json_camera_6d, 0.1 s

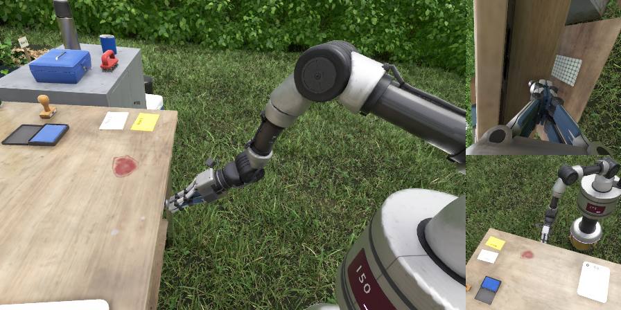R -175 148 749, -87 45 22, 49 67 56, 0. Camera 626, 11 -80 -59
{"arm": {"position": [-0.175, 0.148, 0.749], "rotation": [-0.105, -0.597, 0.795, 0.488, 0.666, 0.565], "gripper": 0.000}}

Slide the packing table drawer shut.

{"arm": {"position": [-0.204, 0.147, 0.745], "rotation": [-0.103, -0.602, 0.791, 0.478, 0.668, 0.571], "gripper": 0.000}}
